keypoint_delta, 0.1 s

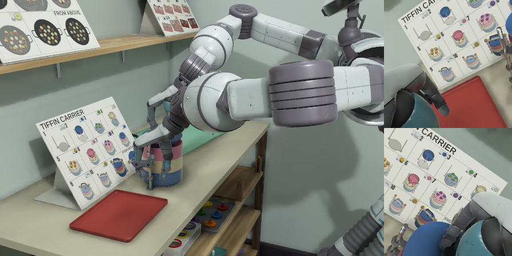R -103 442 1412, 0 100 0, -91 0 40, 15, tips 22 38 153, 30 73 154, 5 74 154. L -114 499 1165, -1 100 -1, 97 0 -24, 28, tips 21 -25 153, 22 -91 155, 9 -54 93. Base. Camera 635, 0 29 96, 100 -1 0

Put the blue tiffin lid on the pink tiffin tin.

R500504504488500499514500488t503524492i499485494m501492497 L500500500504500499496500502t500500500i500500500m500500500 B500500500
